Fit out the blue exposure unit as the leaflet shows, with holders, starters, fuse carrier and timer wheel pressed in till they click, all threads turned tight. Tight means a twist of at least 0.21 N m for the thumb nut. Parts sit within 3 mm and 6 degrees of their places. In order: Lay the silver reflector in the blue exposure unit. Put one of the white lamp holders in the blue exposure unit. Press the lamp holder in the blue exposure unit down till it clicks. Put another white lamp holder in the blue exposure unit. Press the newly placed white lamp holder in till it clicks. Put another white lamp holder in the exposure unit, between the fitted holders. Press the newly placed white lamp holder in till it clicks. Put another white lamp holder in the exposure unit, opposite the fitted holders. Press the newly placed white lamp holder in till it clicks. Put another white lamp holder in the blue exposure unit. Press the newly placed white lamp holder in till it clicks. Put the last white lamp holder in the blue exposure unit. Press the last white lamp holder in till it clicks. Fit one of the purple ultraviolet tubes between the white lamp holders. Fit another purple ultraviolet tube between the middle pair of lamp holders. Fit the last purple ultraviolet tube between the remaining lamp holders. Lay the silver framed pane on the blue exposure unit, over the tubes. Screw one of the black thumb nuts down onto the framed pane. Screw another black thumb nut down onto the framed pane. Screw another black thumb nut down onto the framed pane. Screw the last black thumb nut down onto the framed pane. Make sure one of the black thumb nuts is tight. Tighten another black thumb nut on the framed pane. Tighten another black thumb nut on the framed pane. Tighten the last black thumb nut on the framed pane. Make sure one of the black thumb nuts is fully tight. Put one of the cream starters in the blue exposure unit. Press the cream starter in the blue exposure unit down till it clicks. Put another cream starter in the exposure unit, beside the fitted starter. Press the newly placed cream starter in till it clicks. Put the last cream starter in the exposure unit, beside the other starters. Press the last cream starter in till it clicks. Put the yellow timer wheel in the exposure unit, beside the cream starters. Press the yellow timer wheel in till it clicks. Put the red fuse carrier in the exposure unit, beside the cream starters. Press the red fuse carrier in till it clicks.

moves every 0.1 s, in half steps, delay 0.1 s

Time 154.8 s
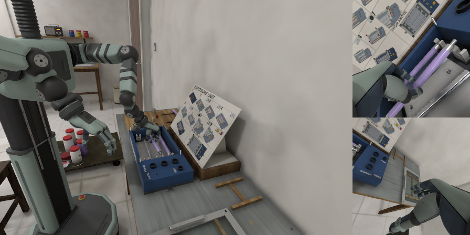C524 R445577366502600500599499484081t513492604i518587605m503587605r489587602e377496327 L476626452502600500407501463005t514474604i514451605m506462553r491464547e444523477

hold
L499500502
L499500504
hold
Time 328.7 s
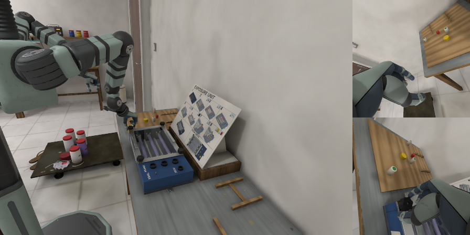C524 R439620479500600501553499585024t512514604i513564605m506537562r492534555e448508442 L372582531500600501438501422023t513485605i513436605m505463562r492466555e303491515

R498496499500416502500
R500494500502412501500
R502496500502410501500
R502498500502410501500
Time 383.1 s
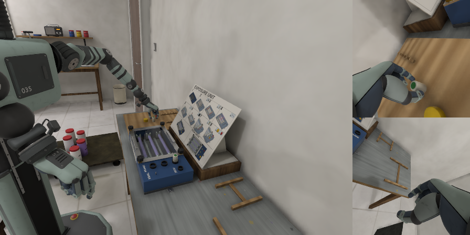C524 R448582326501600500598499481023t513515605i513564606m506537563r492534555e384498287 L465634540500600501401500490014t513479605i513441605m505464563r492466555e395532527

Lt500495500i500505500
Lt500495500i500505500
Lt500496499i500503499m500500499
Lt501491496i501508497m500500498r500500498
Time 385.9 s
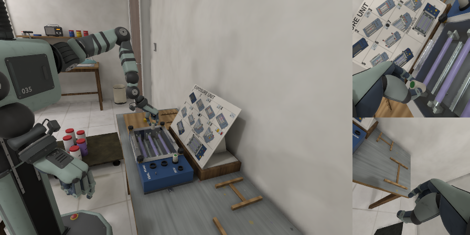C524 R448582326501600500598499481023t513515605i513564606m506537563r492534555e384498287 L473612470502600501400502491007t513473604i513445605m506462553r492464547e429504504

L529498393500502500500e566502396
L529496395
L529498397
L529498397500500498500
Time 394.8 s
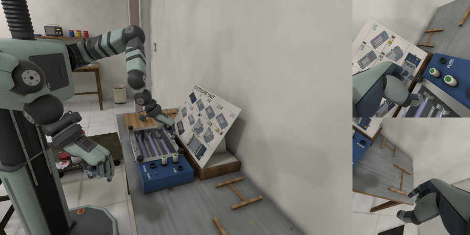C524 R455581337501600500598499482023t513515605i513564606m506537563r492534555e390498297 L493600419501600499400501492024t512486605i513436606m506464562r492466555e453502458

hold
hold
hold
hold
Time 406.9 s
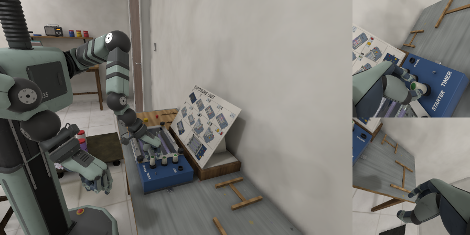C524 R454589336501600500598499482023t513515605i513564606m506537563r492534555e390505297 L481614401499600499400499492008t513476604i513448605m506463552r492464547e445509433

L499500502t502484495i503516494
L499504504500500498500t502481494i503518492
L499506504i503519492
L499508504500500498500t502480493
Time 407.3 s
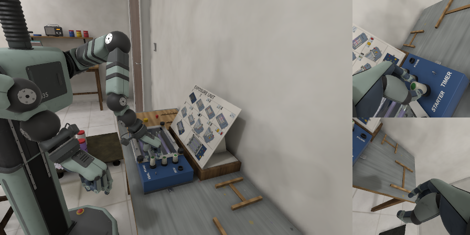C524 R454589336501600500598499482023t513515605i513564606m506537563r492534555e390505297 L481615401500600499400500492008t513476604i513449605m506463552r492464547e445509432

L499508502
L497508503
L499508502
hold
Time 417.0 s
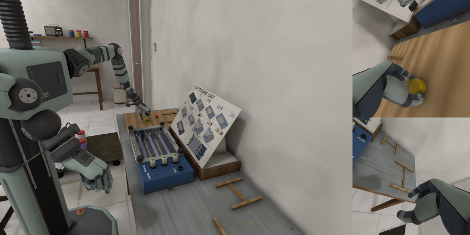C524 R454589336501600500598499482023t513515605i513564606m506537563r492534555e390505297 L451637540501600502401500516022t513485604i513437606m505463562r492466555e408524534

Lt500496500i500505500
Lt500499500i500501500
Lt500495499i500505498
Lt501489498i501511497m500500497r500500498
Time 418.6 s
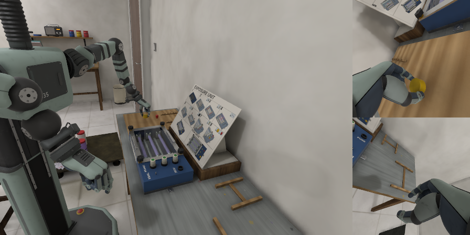C524 R454589336501600500598499482023t513515605i513564606m506537563r492534555e390505297 L451629540501600502401500516016t513481604i514443605m505463554r492466549e411517532

L529470419e515464484
L535464404
L533466404500502500500
L534466408r500499499
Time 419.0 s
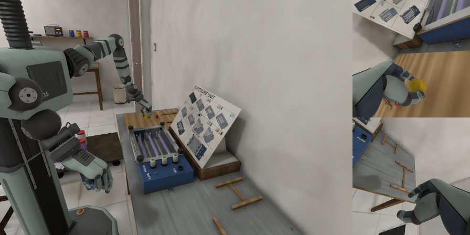C524 R454589336501600500598499482023t513515605i513564606m506537563r492534555e390505297 L457625527501600502401500516016t513481604i514443605m505462553r492465548e414511529

L533466410
L532466408e519476477
L532468408
L534468408
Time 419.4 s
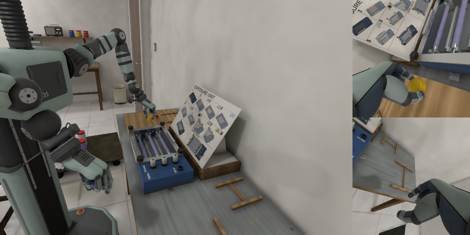C524 R454589336501600500598499482023t513515605i513564606m506537563r492534555e390505297 L465618506501600502401501517016t513481604i514443605m505462553r492464547e418505524

L534468406
L532468408
L531468411
L530468409
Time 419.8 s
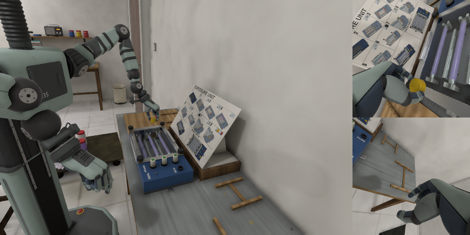C524 R454589336501600500598499482023t513515605i513564606m506537563r492534555e390505297 L473611486501600501401501516016t513481604i514443605m505462553r492464547e427500515

L527472405
L523478402
L520482401
L514488400e537494403
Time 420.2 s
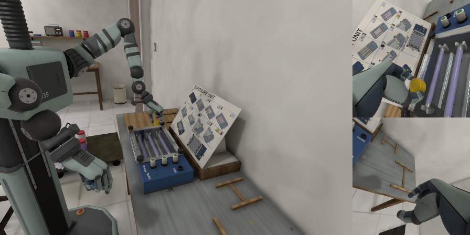C524 R454589336501600500598499482023t513515605i513564606m506537563r492534555e390505297 L479605465502600501401501517016t513481604i514443605m505462553r492464547e438493496

L508494400
L506496400
L506498400500502500500
L505498398
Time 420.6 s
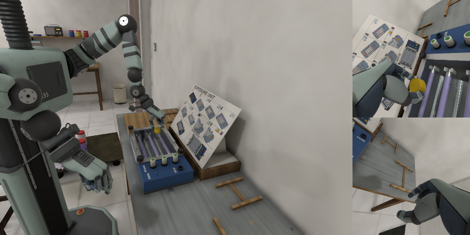C524 R454589336501600500598499482023t513515605i513564606m506537563r492534555e390505297 L482603441501600500401501517016t513481604i514443605m505462553r492464547e444492474

L504498401
L503498399
L503498399
L503500399
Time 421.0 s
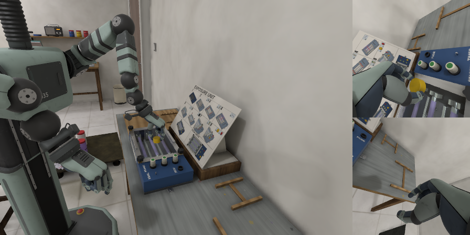C524 R454589336501600500598499482023t513515605i513564606m506537563r492534555e390505297 L484603418501600500402501518016t513481604i514443605m505462553r492464547e445494453

L504506403
L504526409
L502546421498502499500e511568450
L502558454e522574479
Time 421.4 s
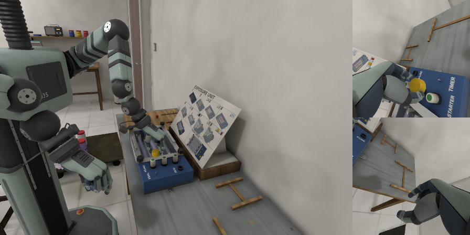C524 R454589336501600500598499482023t513515605i513564606m506537563r492534555e390505297 L485606396501600500402501518016t513481604i514443605m505462553r492464547e443501436

L501558487e518560490
L498536500e508536492
L497510503500500500500
L499498502
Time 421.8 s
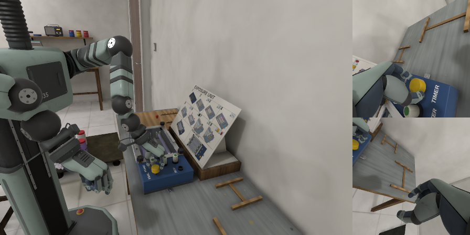C524 R454589336501600500598499482023t513515605i513564606m506537563r492534555e390505297 L485617390501600499402501519016t513481604i514443605m505462553r492464547e447513432

hold
Lt502483496i501515496
L501504504t503481495i502517495
L504508507499500502500t503480494
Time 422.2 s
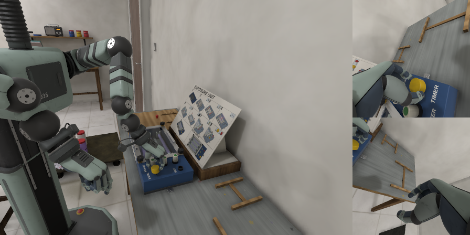C524 R454589336501600500598499482023t513515605i513564606m506537563r492534555e389505297 L485617390501600500402501519016t513481604i513443605m505462553r492464547e446513432

L503510505i502518494
L499510502
L496512501
L498512500
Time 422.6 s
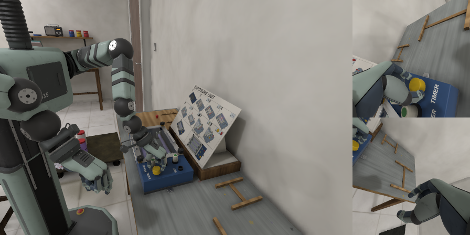C524 R454589336501600500598499482023t513515605i513564606m506537563r492534555e390505297 L486619390500600499402500518014t515480604i512443605m505462553r492464547e447515433

L500506502t500482495
hold
hold
L499500502t500491498i501509498
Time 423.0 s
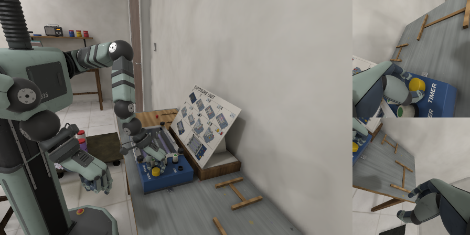C524 R454589336501600500598499482023t513515605i513564606m506537563r492534555e390505297 L486621390500600499402500519015t514480604i512443605m505462553r492464547e447517432

Lt501500500i500500501
Li500499500
Lt501500500
Lt500500499i500500499
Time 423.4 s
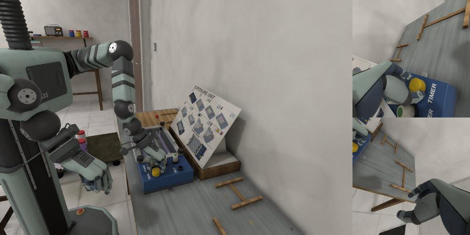C524 R454589336501600500598499482023t513515605i513564606m506537563r492534555e390505297 L486621390500600499402500518017t515482604i512442606m505462553r492464547e447517432

L499498502t500501500i500499500
Lt500504500i500496500
Li500495500
Li500497500
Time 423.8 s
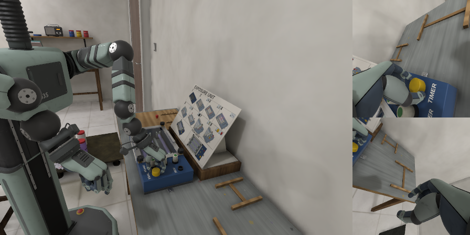C524 R454589336501600500598499482023t513515605i513564606m506537563r492534555e390505297 L486621390500600499402500518020t515483604i512440605m505462553r492464547e447517432

Lt499501500m500501503r500501503
L499494502t498500500i500499500m500501506r500501504
L499486502m500501506r500500505
L499480502m500500505r500501505
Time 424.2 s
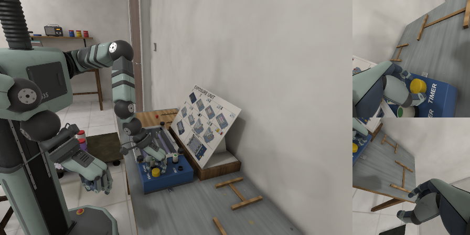C524 R454589336501600500598499482023t513515605i513564606m506537563r492534555e390505297 L486621390500600499402500518023t514486604i512437605m505463556r492465549e447516432

L500478502501500498500m500500504r500501504
L510482498r500501503
L527492492500500498500
L531500493
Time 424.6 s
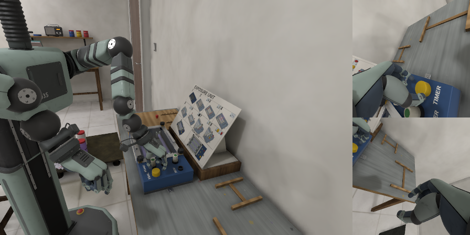C524 R454589336501600500598499482023t513515605i513564606m506537563r492534555e390505297 L487617390501600500402501519024t513486604i512436605m505464561r492466554e447514433

L516506498r500500501
L502510501
L497512503
L495516503
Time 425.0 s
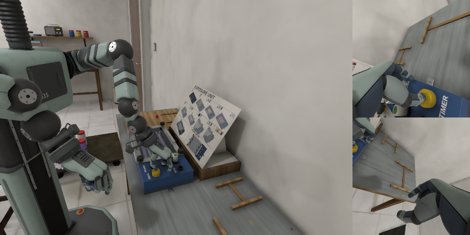C524 R454589336501600500598499482023t513515605i513564606m506537563r492534555e390505297 L492618388502600500402502518024t513486604i512436605m505464562r492466555e447516432

L497522503e509528502
L499524504e510528508
L497524505e507524504
Lt501498501e507524503
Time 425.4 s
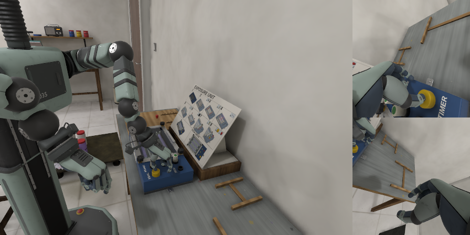C524 R453589336501600500598499482023t513515605i513564606m506537563r492534555e390505297 L492618388502600499402502518024t512487604i512436605m505464562r492466556e448518433

hold
hold
Li501501500
Lt501495500i501503500
L495524505t501496500i501504500r500500499
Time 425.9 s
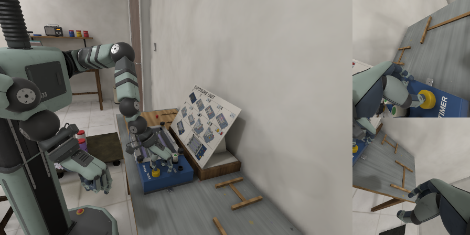C524 R453589336501600500598499482023t513515605i513564606m506537563r492534555e390505297 L492618388501600499402501518025t512487604i512436605m505464562r492466556e449519435

Lt502491499i501509499m500500498r500500498
Lt502485498i501513497m500500497r500500497
Lt502484498i501512497
Lt502484498i501508498m500500497r500500498
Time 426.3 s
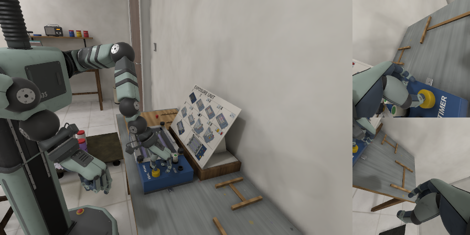C524 R453589336501600500598499482023t513515605i513564606m506537563r492534555e390505297 L491619388500600499402501518019t512485604i514444604m505464560r492466554e449519435

Lt501498501i499490502m500500502r500500503
L501522504i498488503m500500502
L501510504m500499503
L500496508t502497501m500500502
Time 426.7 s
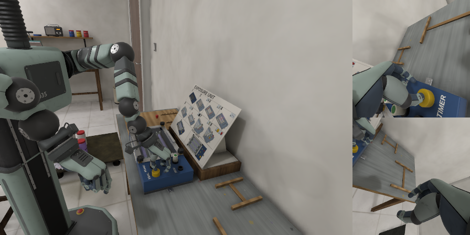C524 R453589336501600500598499482023t513515605i513564606m506537563r492534555e390505297 L491619388501600499402501518019t511485604i513443605m505464560r492466555e449519435

L499472521
L495450540
L494454571
L493476596t499500500
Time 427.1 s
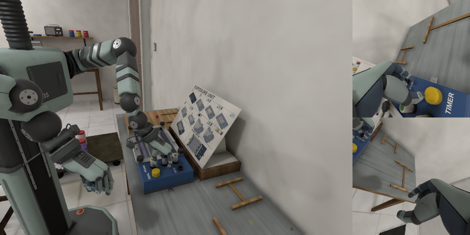C524 R454589335501600500598499482023t513515605i513564606m506537563r492534555e390505297 L492613393501600500402501518018t513482605i513439605m505464562r492466556e449512438

L499490609
L501498609
L498502607
L496500608
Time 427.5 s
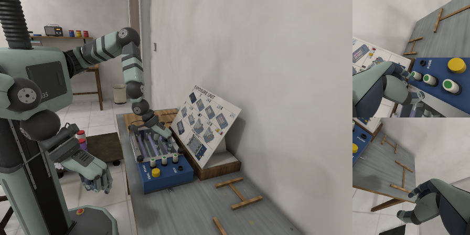C524 R454589336501600500598499482023t513515605i513564606m506537563r492534555e390505297 L491610415502600500402502518018t513482605i513439605m505464562r492466556e451505455

L496498608500498500500
L497498610
L496500608e483498596
L498500607e477502596
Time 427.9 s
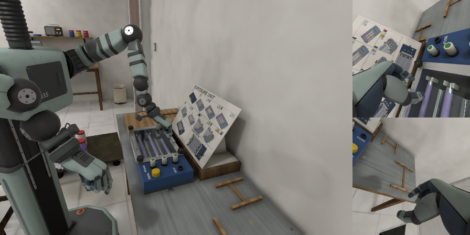C524 R454589336501600500598499482023t513515605i513564606m506537563r492534555e389505297 L491610439502600500402502517018t512482605i512439605m505464562r492466556e449501475

L499500609e470502591
L498498607e465504586
L496500606e461506581
L496500606e458508575
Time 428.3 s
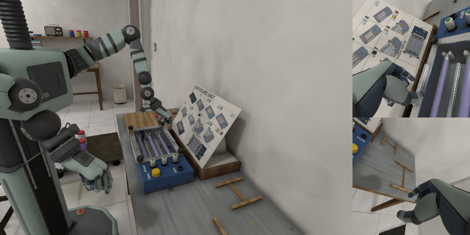C524 R454589336501600500598499482023t513515605i513564606m506537563r492534555e389505297 L491610463502600500402502517018t512482605i512439605m505464562r492466556e443501496

L498498605e456508568
L498498605e456508559
L498500605e458510551
L498500605e461512544
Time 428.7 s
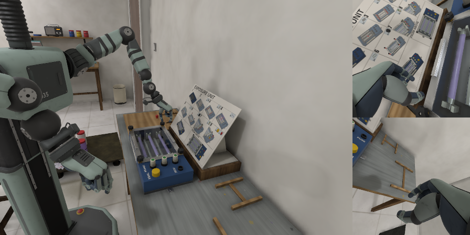C524 R454589336501600500598499482023t513515605i513564606m506537563r492534555e390505297 L490610486502600501401502517018t512482605i512439605m505464562r492466556e432503512

L496500606e465514537
L491504605500498500500e470516532
L483512603e470522532
L476518600e472528531
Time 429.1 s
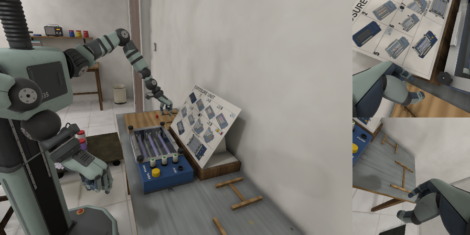C524 R454589336501600500598499482023t513515605i513564606m506537563r492534555e390505297 L489611510501600501401501517018t512482605i512439605m505464562r492466556e424506520

L469524597e474534531
L463530591
L457536588
L452540587
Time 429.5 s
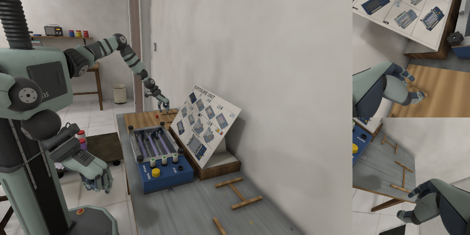C524 R454589336501600500598499482023t513515605i513564606m506537563r492534555e390505297 L483617532501600501401501517018t512482605i512439605m505464562r492466556e418513527

L452540585
L453542583
L461544571
L468544557
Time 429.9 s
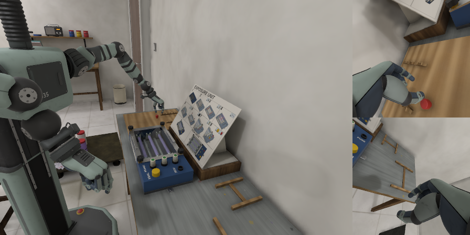C524 R454589336501600500598499482023t513515605i513564606m506537563r492534555e390505297 L473626551501600501401501517018t512482605i512439605m505464562r492466556e412524533

L479524534502498500500
hold
hold
hold
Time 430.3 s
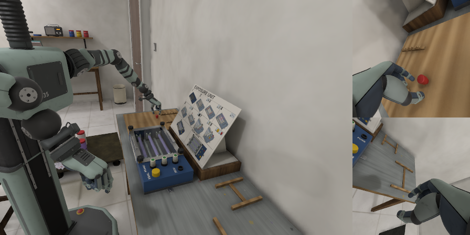C524 R454589336501600500598499482023t513515605i513564606m506537563r492534555e390505297 L468633560501600501401501516018t512482605i512439605m505464562r492466556e407533535

hold
hold
L496498499
hold
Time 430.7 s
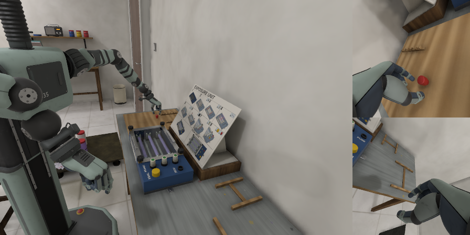C524 R454589336501600500598499482023t513515605i513564606m506537563r492534555e390505297 L469632559501600502401501516018t512482605i512439605m505464562r492466556e407533535

hold
hold
L499500488
L501504479
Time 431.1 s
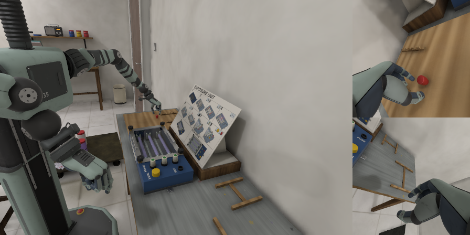C524 R454589336501600500598499482023t513515605i513564606m506537563r492534555e390505297 L468633559501600502401501516018t512482605i512439605m505464562r492466556e407533535

L503508479e490508502
L502510483e484514504
Le492510502
hold
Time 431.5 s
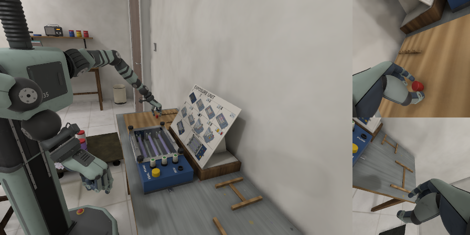C524 R454589336501600500598499482023t513515605i513564606m506537563r492534555e390505297 L469635555501600502401500516018t512482605i512439605m505464562r492466556e405534536

hold
hold
L498498499t500495500i500504500
L498500499t500494500i500505500
Lt500494500i500505500
